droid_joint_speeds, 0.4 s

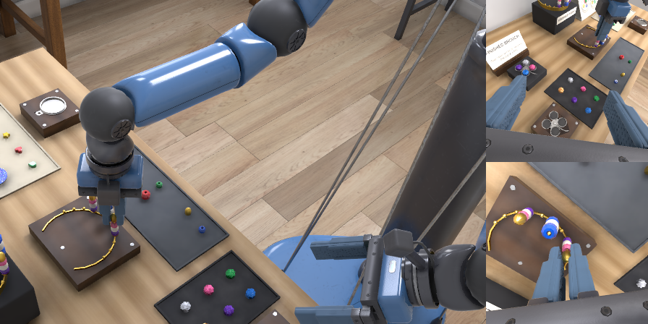R joints -9 37 54 0 -91 -52, 636 -130 81, 0 0 -100, -88 48 0, 11. L joints 22 -6 120 53 -87 121, 492 190 222, 57 -63 -53, -74 -67 0, 94. Torso joints 747. Base. Camera 858 444 861, -44 -54 -72, -84 53 12

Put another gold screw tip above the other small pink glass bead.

[0.00, 0.00, -0.05, 0.00, 0.05, 0.00, 0.92, 0.00, 0.00, 0.00, 0.00, 0.00, 0.00, 0.00, 0.000, 0.000, 0.000, 0.000]
